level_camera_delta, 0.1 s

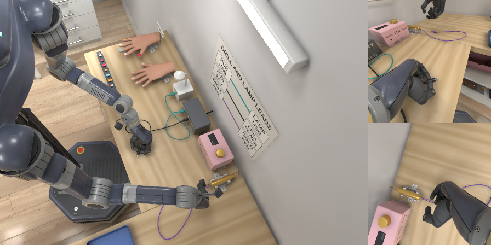R 160 1174 251, 21 65 73, 30 67 -68, 12, tips 18 28 106, 17 66 108, 7 43 74, -10 40 66, -21 39 59. L -119 1267 423, -19 84 -51, -95 -2 32, 0, tips 18 -35 106, 19 -55 108, 7 -43 65, -10 -41 58, -21 -41 53. Base. Camera 2069, 6 91 41, 100 -6 0

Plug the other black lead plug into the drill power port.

R500500500500500500501t500500500i500500500m500500499r500500500l500501499 L503476501499496502500t501485492i503515491m500499498r500499498l500499499
